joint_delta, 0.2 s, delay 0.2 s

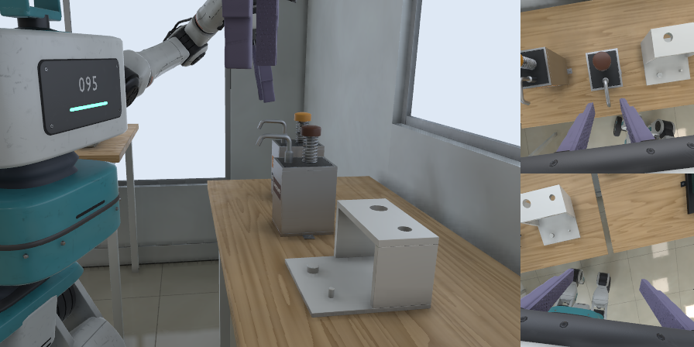R joints 151 18 -124 77 -34 99 -136, 422 -126 1156, 0 0 -100, 0 -100 0, 128. L joints 149 75 -108 115 -68 114 -119, 342 379 1071, 16 6 -99, 35 -94 0, 49. Torso joints 272. Base. Camera 528 -621 1159, -19 95 -25, 98 20 2

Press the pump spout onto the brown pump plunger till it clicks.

R500500500501500499500500 L595479443494550517514500 B500500500
